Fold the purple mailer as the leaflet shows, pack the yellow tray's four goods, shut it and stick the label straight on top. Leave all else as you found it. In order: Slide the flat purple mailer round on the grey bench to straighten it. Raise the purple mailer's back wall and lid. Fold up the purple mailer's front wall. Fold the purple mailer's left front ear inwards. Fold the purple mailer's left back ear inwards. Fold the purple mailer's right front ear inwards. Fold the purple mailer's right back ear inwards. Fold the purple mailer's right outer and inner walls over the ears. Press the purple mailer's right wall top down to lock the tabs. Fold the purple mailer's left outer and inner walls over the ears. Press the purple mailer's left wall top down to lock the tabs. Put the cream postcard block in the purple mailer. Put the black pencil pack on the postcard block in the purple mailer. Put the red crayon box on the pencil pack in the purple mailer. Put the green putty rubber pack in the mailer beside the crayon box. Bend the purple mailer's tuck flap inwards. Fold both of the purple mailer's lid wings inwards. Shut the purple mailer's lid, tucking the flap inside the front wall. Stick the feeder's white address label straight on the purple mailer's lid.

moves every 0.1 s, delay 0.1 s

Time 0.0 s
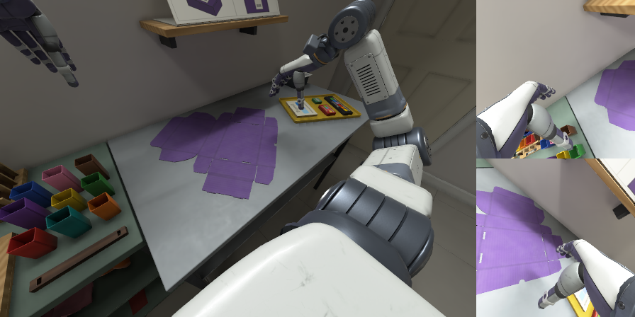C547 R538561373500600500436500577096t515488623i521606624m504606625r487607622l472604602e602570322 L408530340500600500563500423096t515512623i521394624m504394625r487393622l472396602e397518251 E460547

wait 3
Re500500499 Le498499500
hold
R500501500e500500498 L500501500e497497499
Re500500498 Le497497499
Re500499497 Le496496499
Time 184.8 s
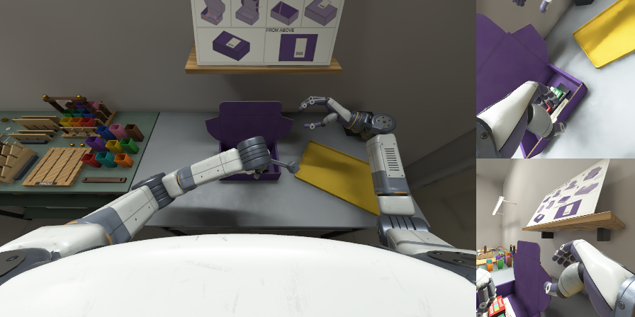C558 R559599358413548507469434568048t515515625i521578626m504578625r487579622l473581609e604614262 L519632319495599487466486407040t515480624i521426625m504425625r487425621l472423610e437613292 E500557

R499499501
L500500500
hold
R499500500t500504500i500496500m500496500r500496500l500496500 L500501500
R490500500t500505500i500497500m500499500 L500506500
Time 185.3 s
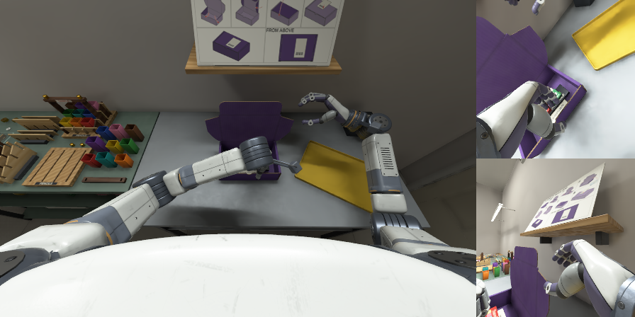C558 R558598360411544509472431567048t515515625i521578626m504578625r487578622l473581609e602615263 L520632319495599487466486407040t515480624i521426625m504425625r487425621l472423610e437613293 E500557

R479500499t500503500i500497500m500497500 L500512500
R470500499t500504500i500497500 L500516499
R465500500t499500500i500499500m499500500 L500517499
R463500501m500499500 L500518497
R465500500t500499500 L500517496
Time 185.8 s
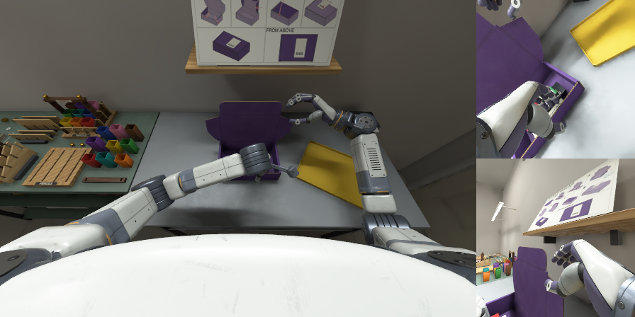C558 R545598360411544508472431567040t515520625i521574626m504575625r487575622l473577609e598617263 L520639319495599487466486407040t515480624i521426625m504425625r487425621l472423610e436615291 E500557

R471500500m500499500 L500514495
R478500500501501500500 L500510495
R488500499508501500500 L500506497
R496500498515501500500
R500500497519501500500
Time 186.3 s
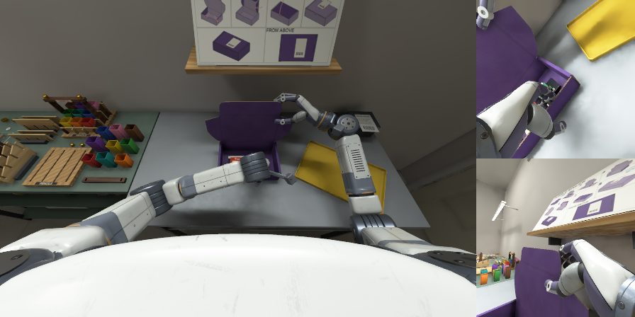C558 R533598360411544512473427562040t515519625i521574626m504574625r487575622l473577609e592620264 L520644317495599487466486407041t515480624i521425625m504425625r487425621l472423610e435617287 E500557

R500500497520501500500 L500500499
R500500497520501499500
R500501498520501499500e487506499
R500501497519500499500
R500501497519500499500
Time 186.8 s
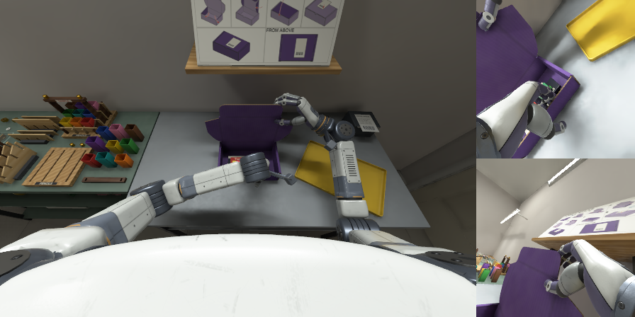C558 R533598359412537529473410533040t516519625i521575626m504574625r487575622l473577609e584625262 L520644317495599487466486407041t515480624i521425625m504425625r487425621l472423610e435617287 E500557

R499502496520499499500
R499502495521498499500t496501500 Li501501500
R499503494520498498500t494501499
R499504494520498498500t492501499i501498499
R499505494521497498500t490501499 Li500502500
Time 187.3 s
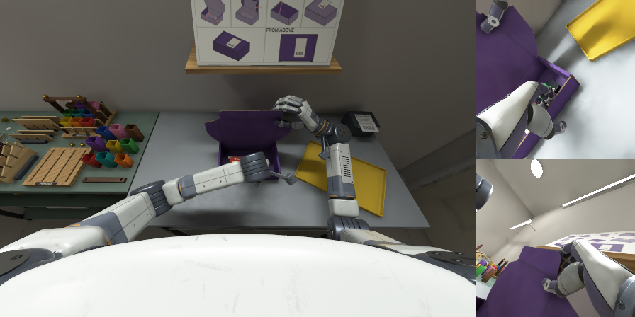C558 R533598356412528538470405500041t521519624i520576626m504574625r487575622l473577609e578627263 L520644317495599487466486407041t515481624i521425625m504425625r487425621l472423610e435617287 E500557

R499505494521497497500t489500500i501497500
R499506494520497497500t491500500i501499500r500497500l499496500 Li500503500
R499506494520496496500t494503500i501498500m500499500r500495500l499494500
R499507493520496496500t496506499i501496500m500497500
R499509493520496495500m500498500r500503500l500503500
